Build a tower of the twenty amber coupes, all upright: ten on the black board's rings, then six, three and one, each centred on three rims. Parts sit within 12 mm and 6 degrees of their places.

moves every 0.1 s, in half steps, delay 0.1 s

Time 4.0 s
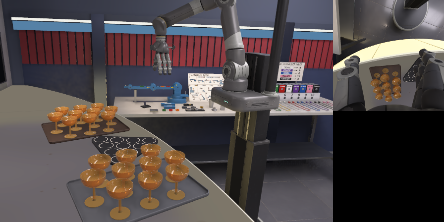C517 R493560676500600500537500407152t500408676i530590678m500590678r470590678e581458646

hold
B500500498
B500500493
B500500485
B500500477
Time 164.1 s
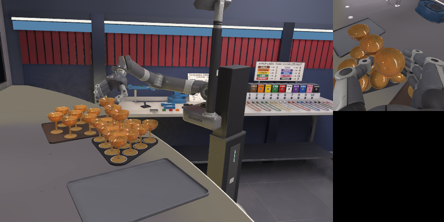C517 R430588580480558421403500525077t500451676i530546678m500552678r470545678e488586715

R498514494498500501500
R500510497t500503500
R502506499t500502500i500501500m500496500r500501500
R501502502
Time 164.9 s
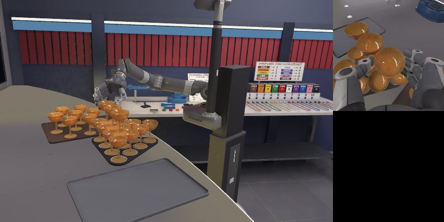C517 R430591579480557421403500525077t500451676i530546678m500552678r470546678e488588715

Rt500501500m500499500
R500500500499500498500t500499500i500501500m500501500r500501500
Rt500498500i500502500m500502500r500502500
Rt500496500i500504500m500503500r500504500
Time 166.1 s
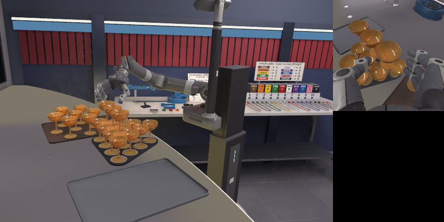C517 R431587594476557422405500530096t500440676i530558678m500559679r470558678e494587726

R500516596500530500500
R498522592502534499500
R495522586502534499500e554492562
R493522580500534500500
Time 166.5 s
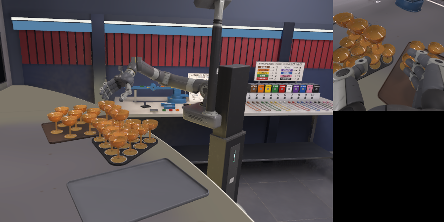C517 R431591615457557430415500553096t500440676i530558678m500559679r470558678e506586743

R488524577500536500500
R481524575502536499500e543480537
R476526574502536499500e535490529
R458528570502536499500e522494519
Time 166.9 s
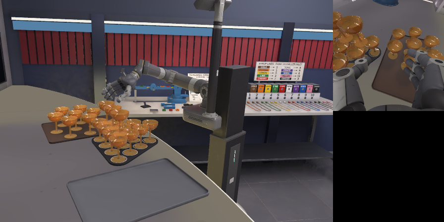C517 R426597632439557445433501574096t500440676i530558678m500559679r470558678e516584752

R443528561501534502500e506494505
R436528541501530502500e490492490
R437522523500524500500e477494480
R452516506502516499500e474502479
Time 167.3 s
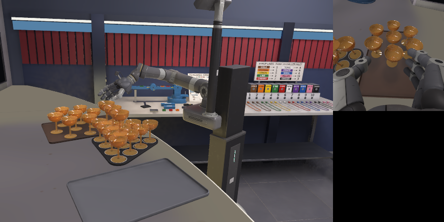C517 R413603642429557460451501587096t500440676i530558678m500559679r470558678e515583751

R469512499503510500500e479498483
R486508498
hold
R500500500
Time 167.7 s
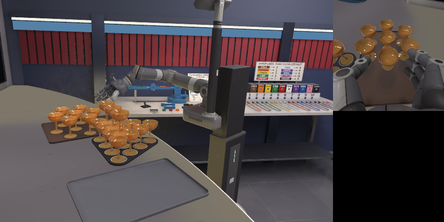C517 R408605642427558463455500589096t500440676i530558678m500559679r470558678e512583749

hold
hold
hold
R483522491
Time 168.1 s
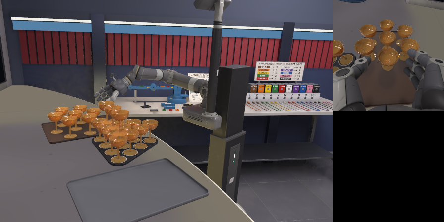C517 R408605642427558463455500589096t500440676i530558678m500559679r470558678e512583749

R465546481e474536479
R457556477
R463550481498502501500
R476534488
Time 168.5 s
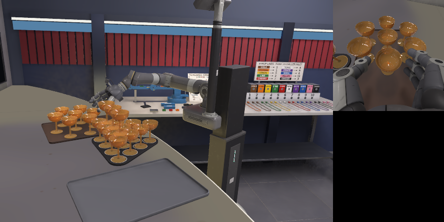C517 R400615638427558464456500590096t500440676i530558678m500559679r470558678e506590743

R487522493
R493510498
hold
hold
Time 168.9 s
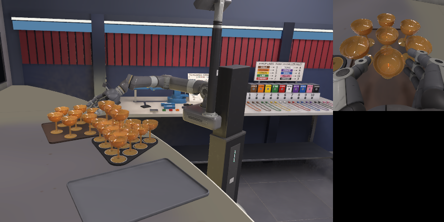C517 R398618637426557464456500590096t500440676i530558678m500559679r470558678e505592742

hold
hold
Rt500509500i500491500m500493500r500491500
Rt500511500i500489500m500489500r500489500
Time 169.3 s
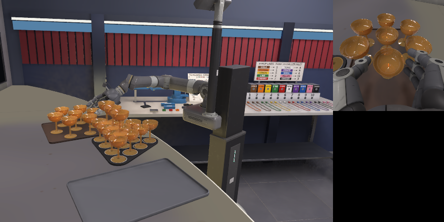C517 R398618637426557464456500590094t500441676i530557678m500558679r470557678e505592742

Ri500495500m500489500r500495500
Rt500504500i500495500m500496500r500495500
Rt500499500i500499500m500500499r500499500
Rt500504499i500497500m500498499r500497500
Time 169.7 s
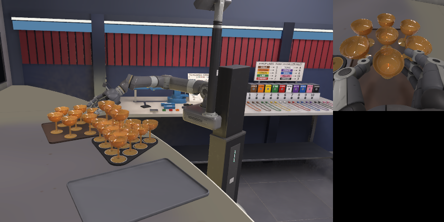C517 R398618637426557464456500590080t500448676i530549678m500551678r470549678e505592742

Rt500509499i500496500m500495499r500496500
Rt500512499i500494500m500494500r500494500
Rt500510499m500493500
Rt500510499i500494499m500489499r500494499
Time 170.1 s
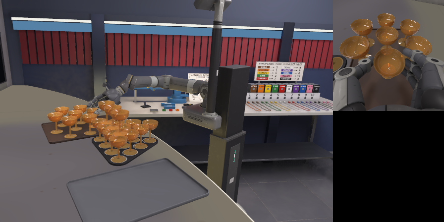C517 R398618637426557464456500590077t500452676i530544678m500552678r470544678e505592742

Rt500506500i500497500m500490500r500496500
Rt500503500i500499500m500491500r500499500
Rr500501501
Rt500502500i500502500m500492500r500502500
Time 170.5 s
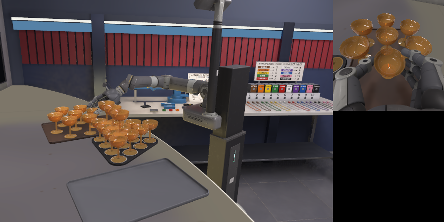C517 R398618637426557464456500590077t500452676i530542678m500552678r470542678e505592742

R503496500t500501500m500493499
R503490500i500502500e498498501
R507478500502498499500
R518464497t500502500m500495500r500501500
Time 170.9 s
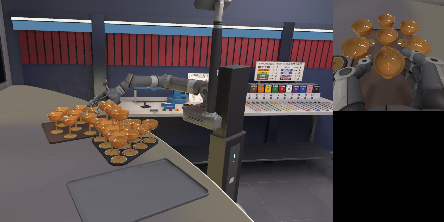C517 R399616637427558464455500589077t500450676i530543678m500551678r470543678e506590742

R532452489500500500500t500502500i500501500e504468502
R549448478e506468505
R560446467e503452498
R566444455500498500500e500442490
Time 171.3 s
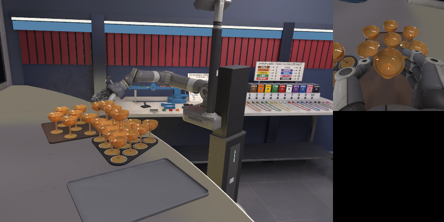C517 R409605633427557463455500590078t500450676i530544678m500551678r470544678e507581743

R569446445500496500500e497446487
R567448439e492442476
R564448436502496499500e490440470
R565450433502494499500e490442467
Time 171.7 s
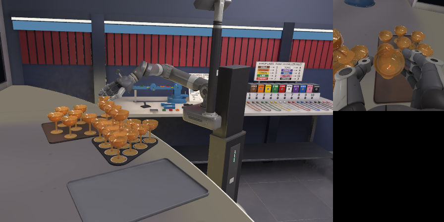C517 R424593619427557462453500588078t500450676i530544678m500551678r470544678e505569738

R562452433500494500500e489444463
R562454433500494500500e490446460
R562456430500492500500e492446456
R563458427499492498500e492450453
